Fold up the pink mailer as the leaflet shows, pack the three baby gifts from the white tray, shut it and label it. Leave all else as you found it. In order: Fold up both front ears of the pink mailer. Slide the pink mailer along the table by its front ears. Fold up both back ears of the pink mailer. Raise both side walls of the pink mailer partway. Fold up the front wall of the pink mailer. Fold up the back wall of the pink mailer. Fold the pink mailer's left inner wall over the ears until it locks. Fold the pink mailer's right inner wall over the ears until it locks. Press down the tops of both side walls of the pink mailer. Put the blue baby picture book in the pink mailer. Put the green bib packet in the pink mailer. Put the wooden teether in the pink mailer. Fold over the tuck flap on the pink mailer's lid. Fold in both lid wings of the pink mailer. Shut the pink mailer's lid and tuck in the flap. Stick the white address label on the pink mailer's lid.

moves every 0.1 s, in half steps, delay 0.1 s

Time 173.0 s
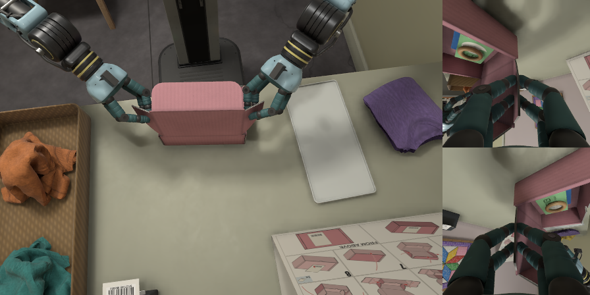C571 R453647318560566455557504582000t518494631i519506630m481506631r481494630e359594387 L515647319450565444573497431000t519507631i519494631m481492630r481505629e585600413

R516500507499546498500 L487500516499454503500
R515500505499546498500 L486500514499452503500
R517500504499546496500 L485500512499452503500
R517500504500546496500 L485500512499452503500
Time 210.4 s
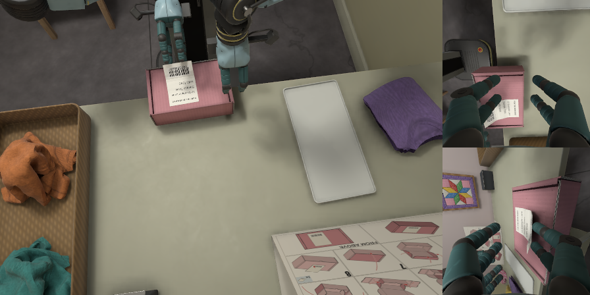C571 R467651359510551415494586551050t518467631i519533631m481533631r481467631e398606368 L500646342500600497513497401050t519533631i519467631m481467631r481533631e562597391

L429564521
L444558517
Rm500500499 L464552512498498501500
L481544507
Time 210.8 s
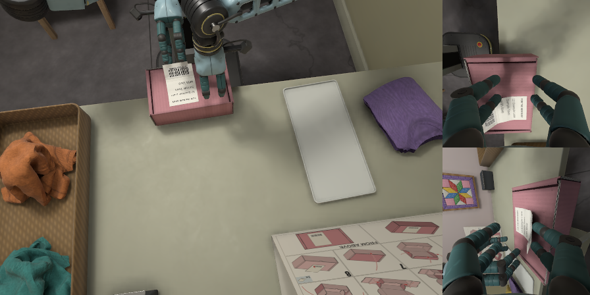C571 R467651359510551415494586551050t518467631i519533631m481533631r481467631e398606368 L489657345501600497514497401050t519533631i519467631m481467631r481533631e554603387

L493540503
L497532503
Rm500501500
R498500507
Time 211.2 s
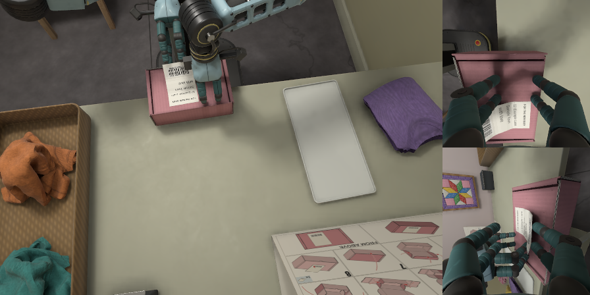C571 R467651359510551415494586551050t518467631i519533631m481532631r481467631e398606368 L488663345501600496515496401050t519533631i519467631m481467631r481533631e552606387

R499500513
R497500520
R497498527
R496500523 Lm500501500
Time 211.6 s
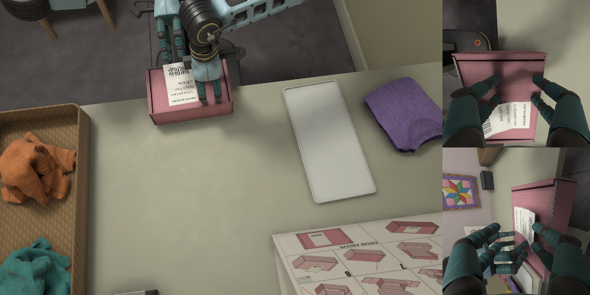C571 R466651362510551415494586551050t518467631i519533631m481533631r481467631e399607368 L488663346500600496515496401050t519533631i519467631m481467631r481533631e552606387

hold
hold
hold
Li500499501
Lt500499500
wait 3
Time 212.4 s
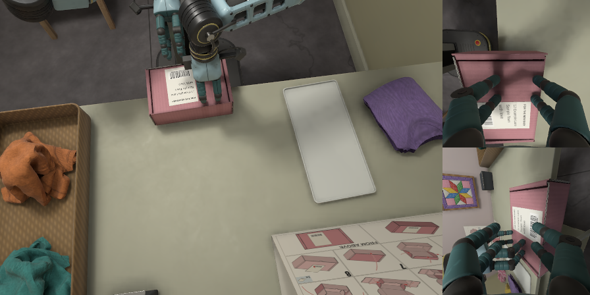C571 R466651364510551415494586551050t518467631i519533631m481533631r481467631e400608368 L488663345501600497515496401050t519533631i519467631m481466631r481533631e552606387

R502500499
hold
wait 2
L503508490m500502501
L507508480
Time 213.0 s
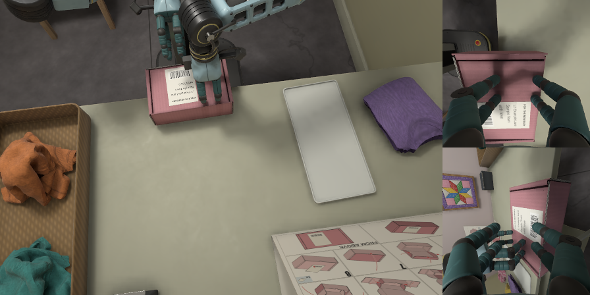C571 R466651364510551415494586551050t518467631i519533631m481533631r481467631e400608368 L488663345501600497515497401050t519533631i519467631m481466631r481533631e552606387

L512508463
L516508453500502500500r500501500
L520508445
L521508443m500503500
